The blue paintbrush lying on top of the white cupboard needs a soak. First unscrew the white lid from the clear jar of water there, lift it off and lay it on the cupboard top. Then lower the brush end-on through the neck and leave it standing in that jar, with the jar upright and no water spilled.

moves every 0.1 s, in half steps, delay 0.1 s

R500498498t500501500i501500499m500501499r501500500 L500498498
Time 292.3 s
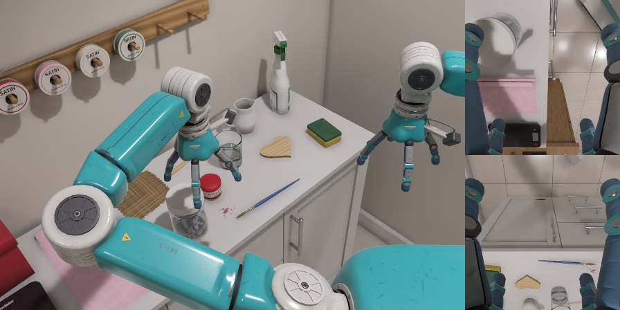C542 R570658413501600500400501507126t500427623i572500623m500572623r428500623e637614389 L469659410500600500600500493126t500573623i573500623m500427623r427500623e436618348

Rt500504501i514500493m500514493r505500501
Rt500510503i518500490m500518490r511500503
Rt500511502i517500489m500517489r512500502
Rt500509502r511500502
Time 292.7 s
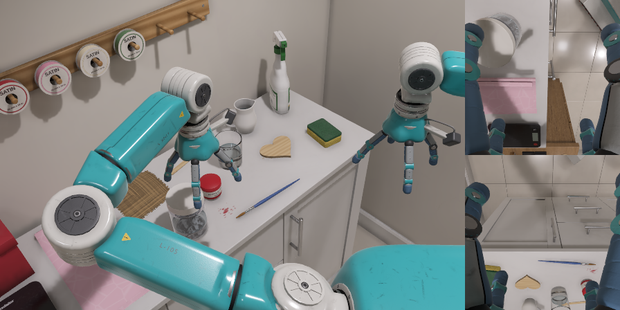C542 R570658413501600500400501507126t500436626i588500615m500588615r437500625e637614389 L469659410500600500600500493126t500573623i573500623m500427623r427500623e436618348

Rt500507500i505500496m500505496r509500500
Rt500507500r508500500
Rt500506499r507500499
Rt500506499r507500499
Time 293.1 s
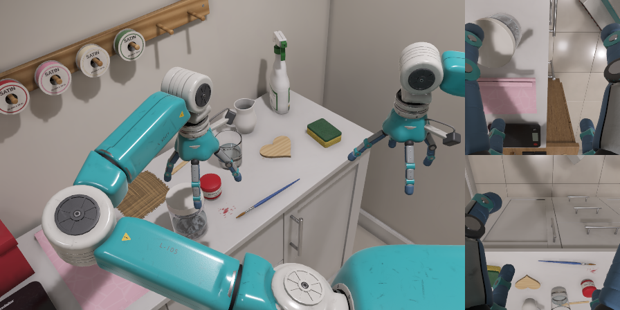C542 R570658413501600500400501507126t500445626i593500611m500593611r447500626e637614389 L469659410500600500600500493126t500573623i573500623m500427623r427500623e436618348

Rt500506499r507500498
Rt500507499r507500498
Rt500507498
Rt500507498r503500499
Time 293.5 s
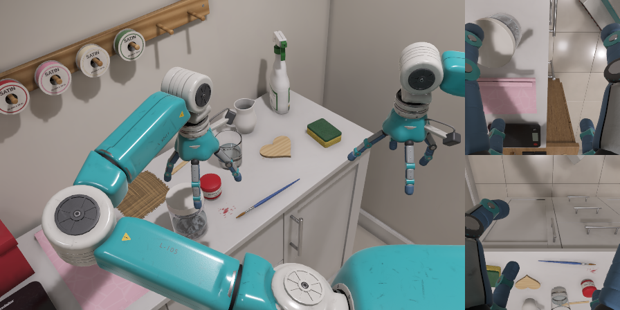C542 R570658413501600500400501507126t500454624i593500611m500593611r455500623e637614389 L469659410500600500600500493126t500573623i573500623m500427623r427500623e436618348

Rt500507498
hold
R500496498t500502499
R501494496
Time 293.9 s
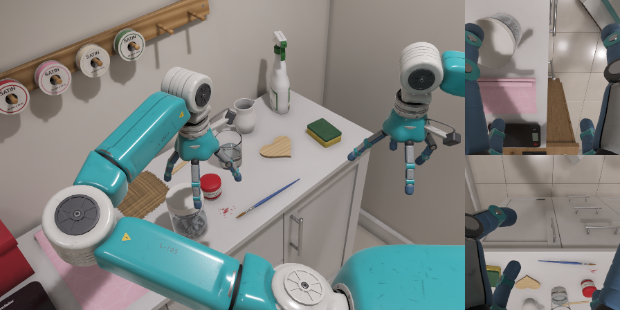C542 R570658413501600500400501507119t500460622i593500611m500593611r457500623e637614389 L469659410500600500600500493126t500573623i573500623m500427623r427500623e436618348

Rt500499500
hold
hold
R488510498501504504500 L495502503500508500500t500495500i495500500m500505500r505500500
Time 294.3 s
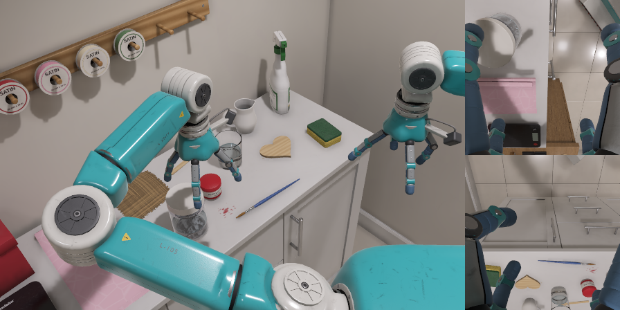C542 R570658413501600500400501507120t500460622i593500611m500593611r457500623e638614389 L469659410500600500600500493126t500573623i573500623m500427623r427500623e436618348

R476522498500508512500 L488510510500518500500t500490501i492500501m500508501r508500501
R462538498499516520500 L483518518500530500500t500489503i484500504m500516504r516500504
R452550499498524528500 L481522521500542500500t500499500i499500500m500501500r501500500
R446558498497528536500 L478526523500554500500t500500499i499500499m500501499r501500499
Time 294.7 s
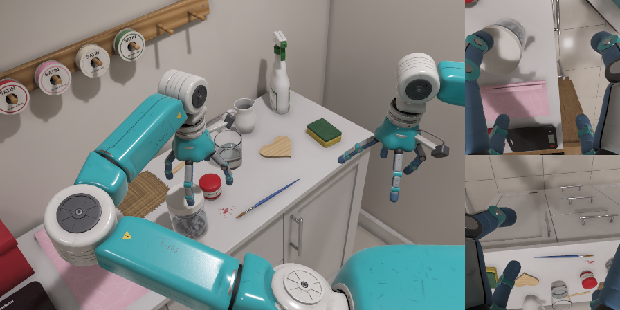C542 R562666412486599500403487519120t500459622i593500611m500593611r457500623e638621391 L466663414500600499596500472111t500563625i562500626m500438626r438500626e436619349

R444558498494530542500 L478526523502560500500
R446558496492532543500 L476526523502564500500t500498499i499500499m500501499r501500499
R448556496490532543500e525564508 L476526525500564500500t500495501i493500501m500507501r507500501
R448556498486530542500 L478526523500566500500t500479501i469500500m500531500r531500500
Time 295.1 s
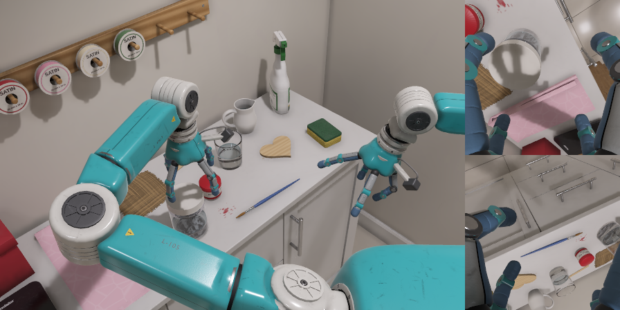C542 R549679412457590500418460542120t500459622i593500611m500593611r457500623e642634394 L461669419500600500573500431111t500562624i562500624m500438624r438500624e436621352

R448558498483528544500 L478526523500566500500t500496501i494500501m500506501r506500501
R444562498481526544500 L478526525502564500500t500487500i481500499m500519499r519500499
R442564497482524542500 L476526525502564500500t500511498i516500498m500484498r484500498
R442564497483520536500 L476526523500556500500
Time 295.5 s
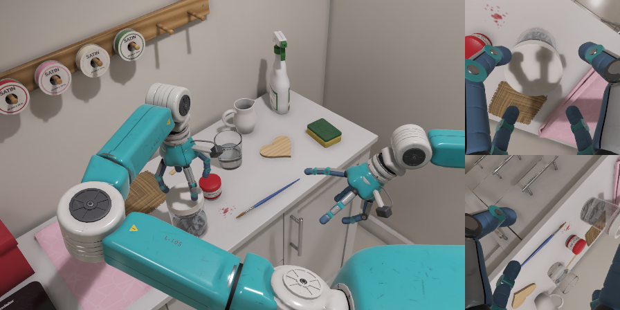C542 R536693411430572500444446563120t500459622i593500611m500593611r457500623e643654393 L456676425500600500532500405082t500551625i545500625m500455625r455500625e436624355

R444562496484516528500 L479524521500548500500
R454548497491510517500 L484518516500536500500e504504511
R468530497 L488512512502524500500
R486514498 L493504505502512500500
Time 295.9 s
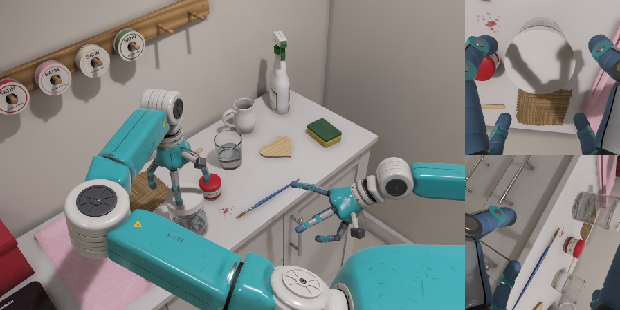C542 R526703411421561501457444571120t500459622i593500611m500593611r457500623e637666390 L452680429500600500504500400109t500561623i561500623m500439623r439500623e437626358

L498500500
hold
R500496498
hold
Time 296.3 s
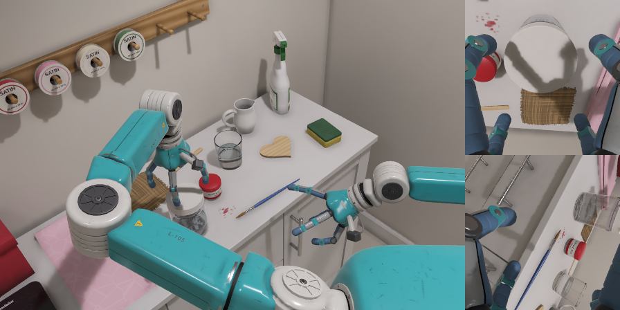C542 R526704411421561501457444571120t500459622i593500611m500593611r457500623e637666390 L452681429500600500503500400109t500562623i561500623m500439623r439500623e437626358

hold
L500496498
L501494496
hold
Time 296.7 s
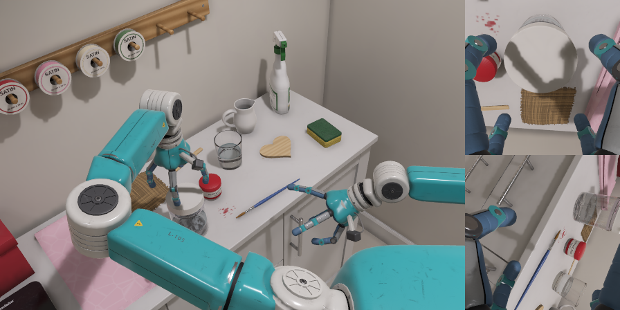C542 R525704411421562501457444571120t500459622i593500611m500593611r457500623e637666390 L452681429500600500503500400109t500562623i561500623m500439623r439500623e437626358

hold
hold
L502516498500502500500
L507534497500506500500
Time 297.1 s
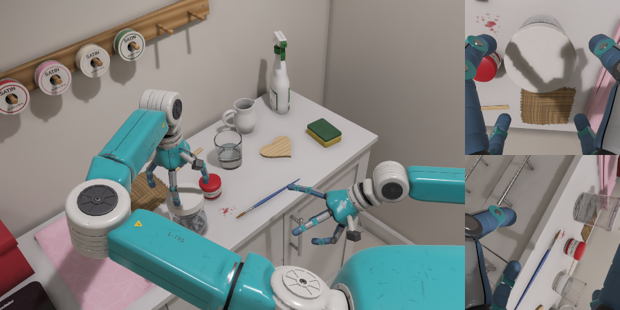C542 R526704411421562501457444571120t500459622i593500611m500593611r457500623e637666390 L452682429500600500502500400109t500562623i561500623m500439623r439500623e437626358

L507544495500508500500
L505544497500510500500
L502536498500508500500
L500526498500504500500
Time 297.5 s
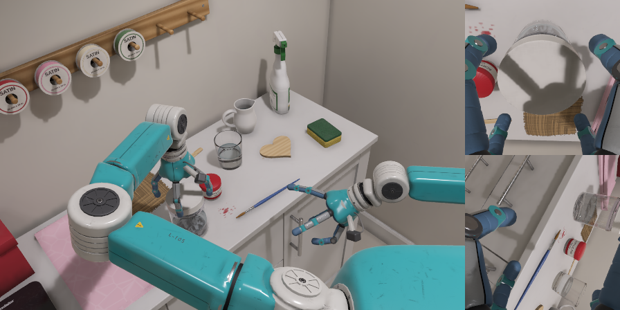C542 R525704411421562501457444571120t500459622i593500611m500593611r457500623e637666390 L453691429500600500496500400109t500562623i561500623m500439623r439500623e437629359

L500514498500502500500
L500502498
hold
hold
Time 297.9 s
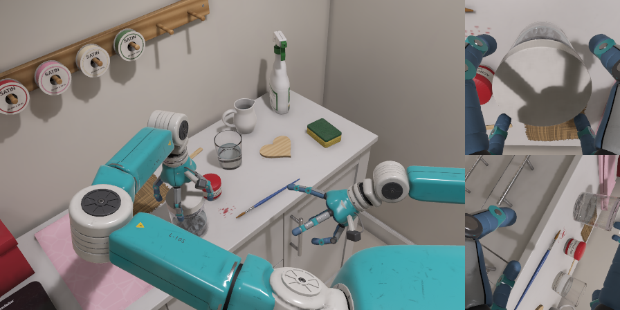C542 R525704411421562501457444571120t500459622i593500611m500593611r457500623e637666390 L453693428500600500495500400109t500562623i561500623m500439623r439500623e437630359

Lt500490500i492500500m500508500r508500500
Lt500486500i489500500m500511500r511500500
Li489500500m500511500r511500500
Li489500500m500511500r511500500
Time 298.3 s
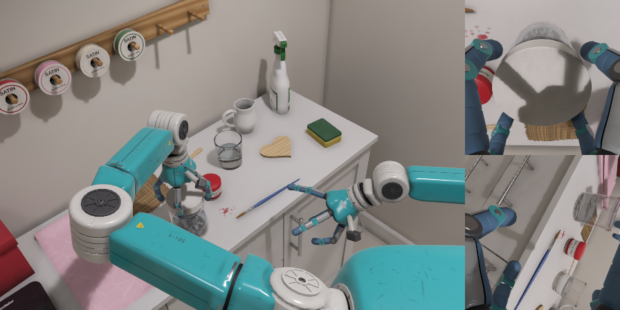C542 R525704411421562501457444571120t500459622i593500611m500593611r457500623e637666390 L453693428500600500495500400089t500550623i552500623m500448623r448500623e437630359

Lt500508500i488500500m500512500r512500500
Lt500501501i490500500m500510500r509500500
Lt500483499i468500494m500531494r531500494
Lt500465493i450500481m500549481r550500481
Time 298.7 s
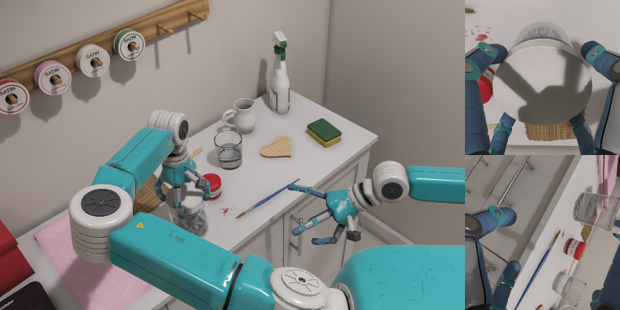C542 R525704411421562501457444571120t500459622i593500611m500593611r457500623e637666390 L453693428500600500495500400086t500550624i549500623m500451623r451500623e437630359

Lt500464490i445500475m500554476r554500475
Li446500476
hold
Lt500466491r553500476
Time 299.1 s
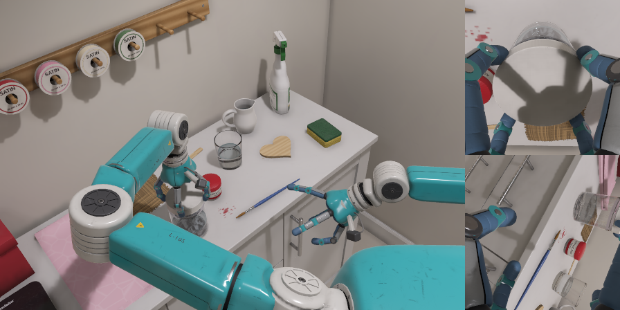C542 R525704411421562501457444571120t500459622i593500611m500593611r457500623e637666390 L453694428500600500495500400083t500549623i549500623m500452623r452500623e437630359

hold
hold
R498498498 L500482498
R496498497 L503468496
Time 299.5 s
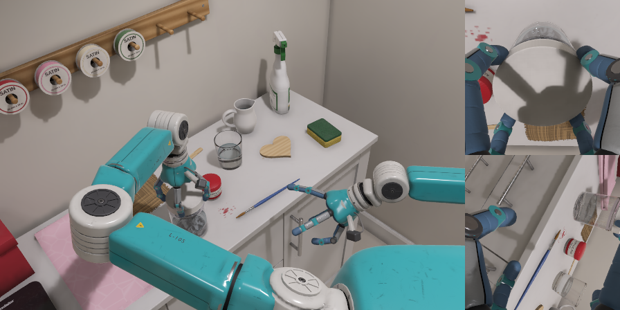C542 R525704411421562501457444571120t500459622i593500611m500593611r457500623e637666390 L453693428500600500495500400083t500549623i549500623m500452623r452500623e437630359

R496498497 L513454492500502500500
R494498499 L528448486500504500500
R492498499 L552458477500514500500
R492498499 L569478468500526500500
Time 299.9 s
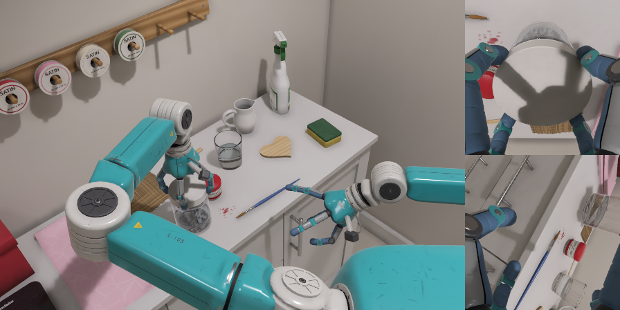C542 R524704411421562501457444571120t500459622i593500611m500593611r457500623e635666390 L460684426500600500490500400083t500549623i549500623m500452623r452500623e437627358

R492498499e490494501 L576490463500534500500
R492498499 L576494465500536500500
R490498499 L574496466500536500500
R488498498 L572498466500536498500
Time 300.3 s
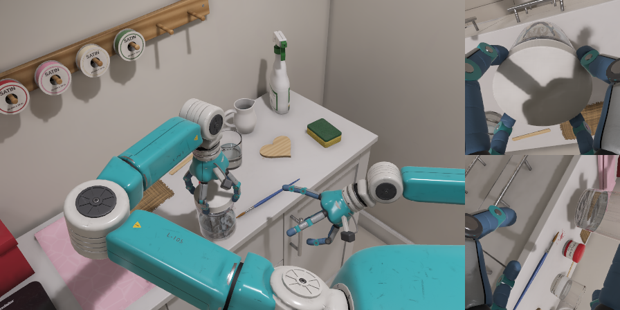C542 R522705411421562501457444571120t500459622i593500611m500593611r457500623e633666389 L476683419499600500464500407083t500549623i549500623m500452623r452500623e437626358

R488498498 L569496468500538498500
R490498499498500500500 L571496470500538500500i446499476r553499476e513498524
R490498499 L576496475500536500500i446499476r553499476e519500535
R492498499 L578494481500534500500i446499476r553499476e520504539
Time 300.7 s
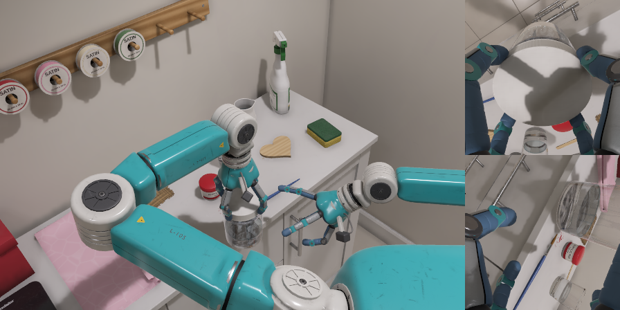C542 R520705411421562500457445571120t500459622i593500611m500593611r457500623e630666389 L492683413500600500440500420083t500549623i549500623m500452623r452500623e440626363

R492500499 L567494486500528500500i446498476r553498476
R494498499 L552496491498518500500i446498476r553498476
L539496496500512498500i446498476r553498476
R496498497 L529496498500508498500i446498476r553498476
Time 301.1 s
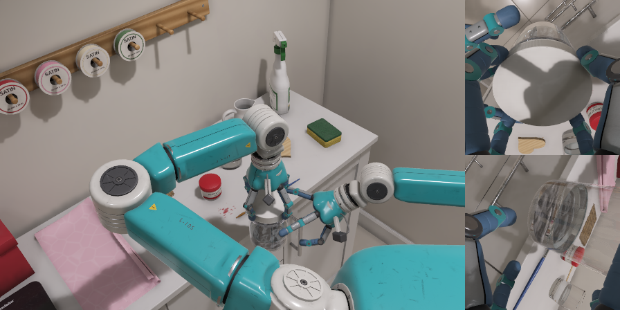C542 R518705411421562500457445571120t500459622i593500611m500593611r457500623e629666389 L504683411500600500428500431083t500549623i549500623m500452623r452500623e444628371

L514496498i446498476r553498476
Li446498476r553498476
Li446498476r553498476
Li446498476r553498476
